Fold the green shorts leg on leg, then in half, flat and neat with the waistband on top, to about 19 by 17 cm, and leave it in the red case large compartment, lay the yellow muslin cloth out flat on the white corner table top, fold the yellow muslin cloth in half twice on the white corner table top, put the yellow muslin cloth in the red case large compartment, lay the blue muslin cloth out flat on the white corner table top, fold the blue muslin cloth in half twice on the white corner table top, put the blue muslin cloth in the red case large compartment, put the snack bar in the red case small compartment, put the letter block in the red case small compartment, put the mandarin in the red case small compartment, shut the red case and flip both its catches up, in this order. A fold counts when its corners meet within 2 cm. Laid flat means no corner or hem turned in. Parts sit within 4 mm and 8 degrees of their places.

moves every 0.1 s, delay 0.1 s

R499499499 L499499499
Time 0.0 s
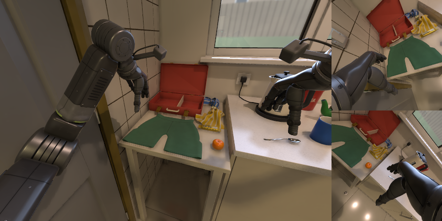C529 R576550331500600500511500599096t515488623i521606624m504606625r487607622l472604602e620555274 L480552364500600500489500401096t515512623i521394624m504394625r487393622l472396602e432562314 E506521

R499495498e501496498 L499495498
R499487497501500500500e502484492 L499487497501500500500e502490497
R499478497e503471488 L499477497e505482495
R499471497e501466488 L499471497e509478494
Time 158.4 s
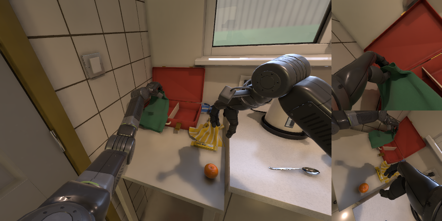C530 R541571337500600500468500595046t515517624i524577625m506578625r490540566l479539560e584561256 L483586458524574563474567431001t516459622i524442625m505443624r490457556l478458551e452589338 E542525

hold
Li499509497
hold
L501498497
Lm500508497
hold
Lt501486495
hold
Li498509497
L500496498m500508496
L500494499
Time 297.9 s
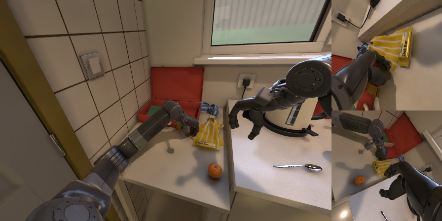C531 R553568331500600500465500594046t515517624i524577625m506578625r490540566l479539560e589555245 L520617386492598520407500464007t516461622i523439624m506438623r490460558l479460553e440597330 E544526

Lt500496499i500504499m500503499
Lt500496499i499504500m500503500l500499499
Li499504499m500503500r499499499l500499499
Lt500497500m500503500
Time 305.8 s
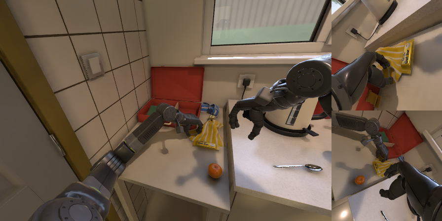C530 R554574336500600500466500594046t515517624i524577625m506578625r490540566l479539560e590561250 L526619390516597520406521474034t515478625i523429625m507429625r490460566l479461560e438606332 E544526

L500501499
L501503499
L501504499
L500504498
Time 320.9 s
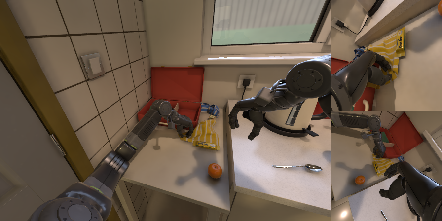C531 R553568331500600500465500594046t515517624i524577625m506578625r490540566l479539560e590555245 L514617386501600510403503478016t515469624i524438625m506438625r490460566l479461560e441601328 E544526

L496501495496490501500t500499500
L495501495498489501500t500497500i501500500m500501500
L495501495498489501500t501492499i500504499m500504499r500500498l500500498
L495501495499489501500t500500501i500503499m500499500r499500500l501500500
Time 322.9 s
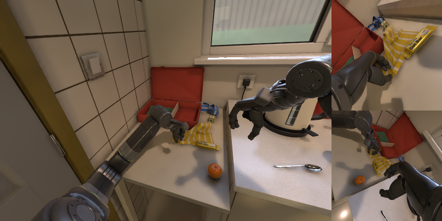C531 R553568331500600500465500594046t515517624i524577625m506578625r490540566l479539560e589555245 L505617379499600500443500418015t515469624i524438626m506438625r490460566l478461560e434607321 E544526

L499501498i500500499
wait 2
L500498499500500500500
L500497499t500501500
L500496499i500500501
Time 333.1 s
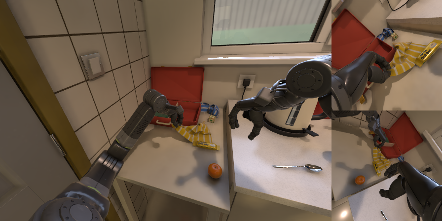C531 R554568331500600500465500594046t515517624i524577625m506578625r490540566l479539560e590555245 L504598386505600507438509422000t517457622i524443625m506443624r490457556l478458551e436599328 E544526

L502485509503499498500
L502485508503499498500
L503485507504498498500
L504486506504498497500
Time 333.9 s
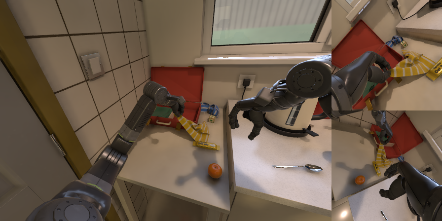C530 R554574336500600500465500594046t515517624i524577625m506578625r490540566l479539560e590561250 L509593398512598517443521421000t517457622i524443625m506444624r490457556l478458551e441601336 E544526

L507490502503498498500
L505493502
L503495500501500499500
hold
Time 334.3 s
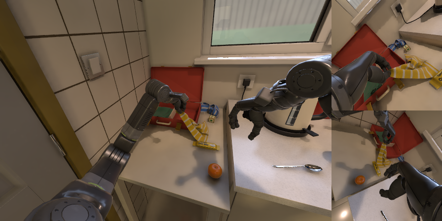C530 R554574336500600500466500594046t515517624i524577625m506578625r490540566l479539560e590561250 L511590399513597520445524420000t517457622i524443625m506444624r490457556l478458551e443601337 E544526

hold
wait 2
L503495498501499500500
L506492498502499499500
L510487497503498498500
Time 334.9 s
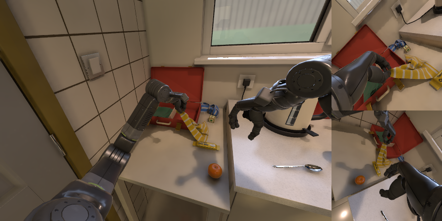C530 R554574336500600500465500594046t515517624i524577625m506578625r490540566l479539560e590561250 L512589399514597521445525420000t517457622i524443625m506444624r490457556l478458551e444600337 E544526

L511484496504498498500
L512481495505497497500
L512480495505497497500
L511479496505497497500
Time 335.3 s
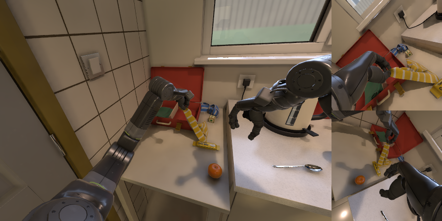C530 R554574336500600500465500594046t515517624i524577625m506578625r490540566l479539560e590561250 L516583399517595527449532420000t517457622i524443625m506444624r490457556l478458551e448599338 E544526

L509480496505498497500
L507480495505498497500
L505479495505497497500
L503478496505497497500
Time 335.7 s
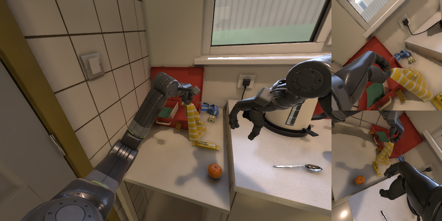C530 R554574336500600500465500594046t515517624i524577625m506578625r490540566l479539560e590561250 L520576398519592534453539421000t517457622i524443625m506444624r490457556l478458551e452598339 E544526

L501479496505497497500
L500479495506498497500
L499479494506498497500
L498479494506497497500
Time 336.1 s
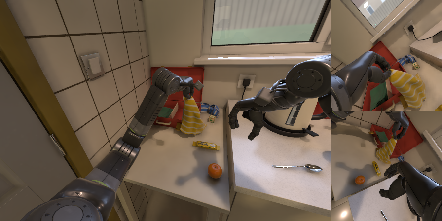C530 R554574336500600500465500594046t515517624i524577625m506578625r490540566l479539560e590561250 L521567397522588541458547422000t517457622i524443625m506444624r490457556l478458551e453596340 E544526

L497478493506497497500
L496478491506497497500
L495479491506498497500
L494480492506498497500
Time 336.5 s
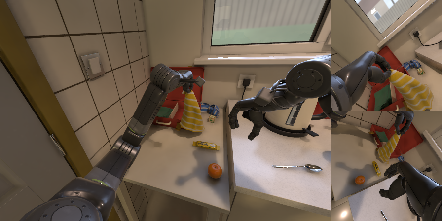C530 R554574336500600500465500594046t515517624i524577625m506578625r490540566l479539560e590561250 L519558394524583550464555425000t517457622i523444625m506444624r490457556l478458551e453594341 E544526

L493481492506498497500
L493484493504498498500
L495488494503499499500
L497492496
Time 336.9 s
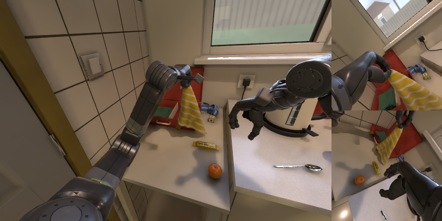C530 R554574336500600500465500594046t515517624i524577625m506578625r490540566l479539560e590561250 L517552392525579555467561428000t517457622i523444625m506444624r490457556l478458551e453593341 E544526

hold
hold
hold
hold
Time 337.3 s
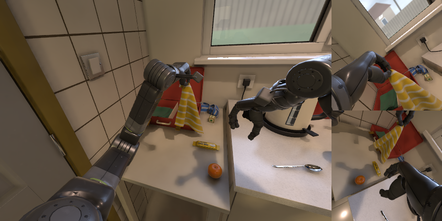C531 R553568331500600500465500594046t515517624i524577625m506578625r490540566l479539560e590555245 L515546387525579556467562428000t517457622i523444625m506444624r490457556l478458551e452587336 E544526

hold
hold
hold
hold
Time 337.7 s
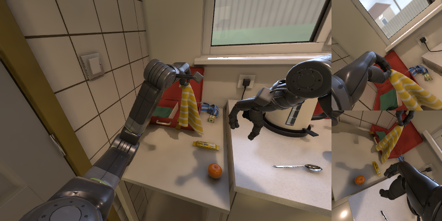C530 R554574336500600500465500594046t515517624i524577625m506578625r490540566l479539560e590561250 L516551392525579556467561428000t517457622i523444625m506444624r490457556l478458551e452593341 E544526

hold
hold
hold
hold
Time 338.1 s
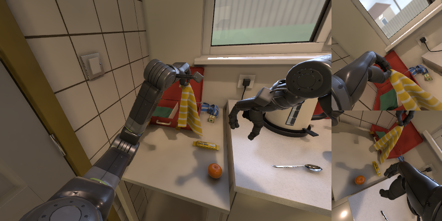C530 R554574336500600500465500594046t515517624i524577625m506578625r490540566l479539560e590561250 L516551392525579556467561428000t517457622i523444625m506444624r490457556l478458551e452593341 E544526

hold
hold
hold
hold
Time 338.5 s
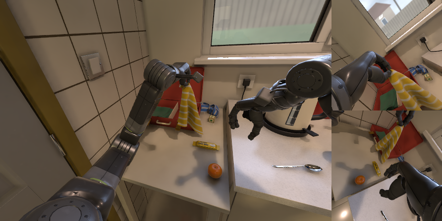C530 R554574336500600500465500594046t515517624i524577625m506578625r490540566l479539560e590561250 L516551392525579556467561428000t517457622i523444625m506444624r490457556l478458551e452593341 E544526

hold
hold
hold
hold
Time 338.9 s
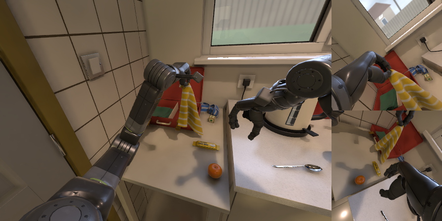C530 R554574336500600500465500594046t515517624i524577625m506578625r490540566l479539560e590561250 L516551392525579556467561428000t517457622i523444625m506444624r490457556l478458551e452593341 E544526

hold
hold
hold
hold
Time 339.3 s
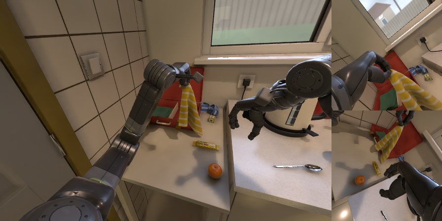C530 R554574336500600500465500594046t515517624i524577625m506578625r490540566l479539560e590561250 L516551392525579556467561428000t517457622i523444625m506444624r490457556l478458551e452593341 E544526

hold
hold
hold
hold
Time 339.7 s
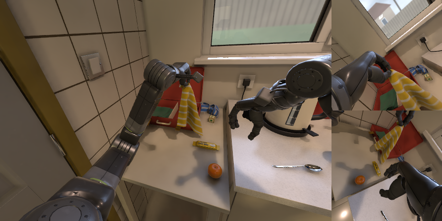C530 R554574336500600500465500594046t515517624i524577625m506578625r490540566l479539560e590561250 L516551392525579556467561428000t517457622i523444625m506444624r490457556l478458551e452593341 E544526

hold
hold
hold
hold
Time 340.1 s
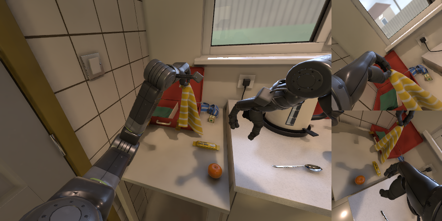C530 R554574336500600500465500594046t515517624i524577625m506578625r490540566l479539560e590561250 L516551392525579556467561428000t517457622i523444625m506444624r490457556l478458551e452593341 E544526

hold
hold
hold
hold
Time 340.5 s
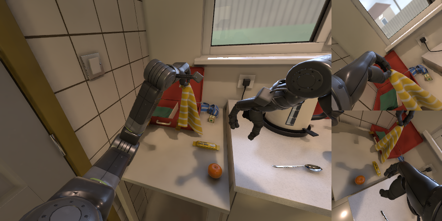C530 R554574336500600500465500594046t515517624i524577625m506578625r490540566l479539560e590561250 L516551392525579556467561428000t517457622i523444625m506444624r490457556l478458551e452593341 E544526

hold
hold
hold
hold
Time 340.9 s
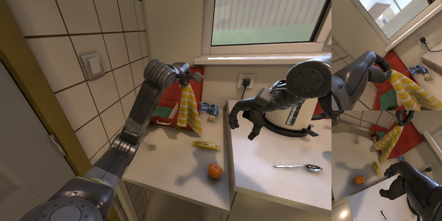C530 R554574336500600500465500594046t515517624i524577625m506578625r490540566l479539560e590561250 L516551392525579556467561428000t517457622i523444625m506444624r490457556l478458551e452593341 E544526

hold
hold
hold
hold
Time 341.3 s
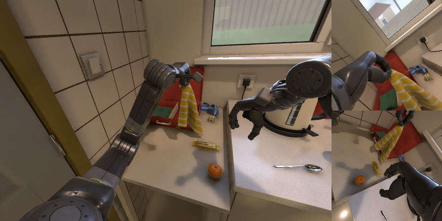C530 R554574336500600500465500594046t515517624i524577625m506578625r490540566l479539560e590561250 L516551392525579556467561428000t517457622i523444625m506444624r490457556l478458551e452593341 E544526

hold
hold
R499500501500502502500t500503500i500496500m500496500
R498501503500504504500i500499500m500499500
R497503506500506507500t501508499i500496499m500497499r500501498l500500499
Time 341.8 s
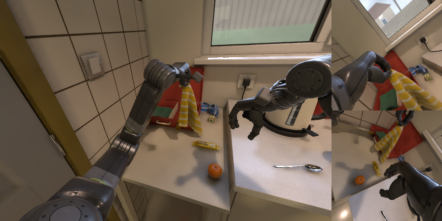C531 R553569332498600500467500594042t515518624i524575625m506575625r490540566l479539560e589556245 L515546387525579556467561428000t517457622i523444625m506444624r490457556l478458551e452587336 E544526

R496505508500507509500t501500500i500499500m500499500r500501500l500499500e498502502
R495506510500508510500t500504500i500497500m500497500r500500499l500500499e499499501
R494506510500509510500t500499500i500499500m500499500r500500501l500500501e500496500
R494506510499510511500t500504500i500498500m500498500r499500500l500501500e499498501
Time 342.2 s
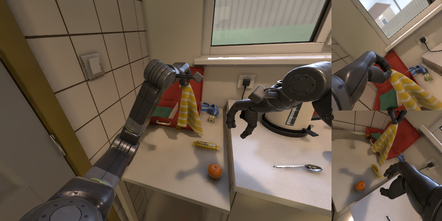C531 R551571336486599500477497597036t515522624i524573625m506573625r490540566l479539559e589556246 L515546387525579556467561428000t517457622i523444625m506444624r490457556l478458551e452587336 E544526

R494506510499510512500t500499500i500500501m500499500r500500501l500500501e498501502
R493506511500510512500i500501500e498502502
R493506511500510511500e499500500
R492506511500510511500e499499500
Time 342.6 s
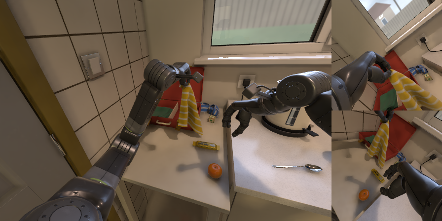C531 R547574342469595502493496600036t515522624i524573625m506572625r490540567l479539560e589556246 L515546387525579556467561428000t517457622i523444625m506444624r490457556l478458551e452587336 E544526

R492506510500510511500e499498501
R492506510500510511500i500499500l500500499e498499502
R493506510500510511500e498498502
R492506510500509511500e497497503
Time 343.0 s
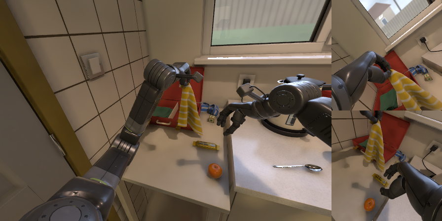C530 R544583352455589507508496600036t515521624i524572625m506572625r490540567l478539559e589561251 L516551392525579556467561428000t517457622i523444625m506444624r490457556l478458551e452593341 E544526

R492507511500510511500e497496502
R491507511500510511500e496497503
R491507510500510511500e496497503
R490507509501510511500e497497503
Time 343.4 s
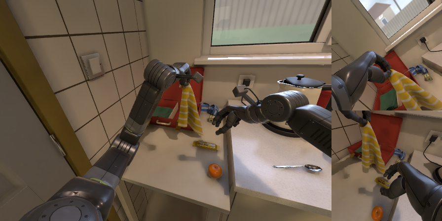C531 R540580351444582513520498598036t515521624i524572625m506572625r490540567l478539559e587554247 L515546387525579556467561428000t517457622i523444625m506444624r490457556l478458551e452587336 E544526

R490506509503510511500e499497501
R491506510505510510500e499501501
R491506510505510510500e497505502
R489507509505510510500
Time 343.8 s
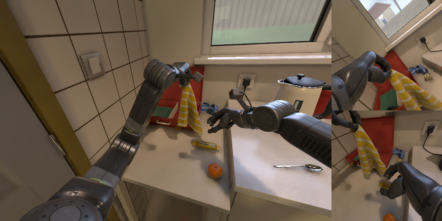C530 R537588361436572525534498594036t515521624i524572625m506572625r490540567l478539559e587559252 L516551392525579556467561428000t517457622i523444625m506444624r490457556l478458551e453593341 E544526

R488507509505510510500
R488508510505510510500
R488507510505510510500
R487507510505510510500
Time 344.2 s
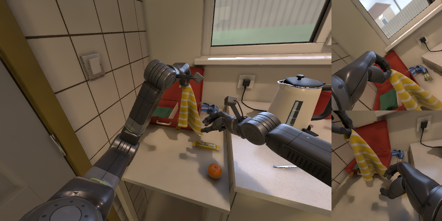C531 R531586362430561538547498588036t515521624i524572625m506572625r490540567l478539559e585558249 L516546387525579556467561428000t517457622i523444625m506444624r490457556l478458551e452588336 E544526

R487506509506510510500
R488507509505510509500
R489506508504509508500
R492504507504507507500e487521505
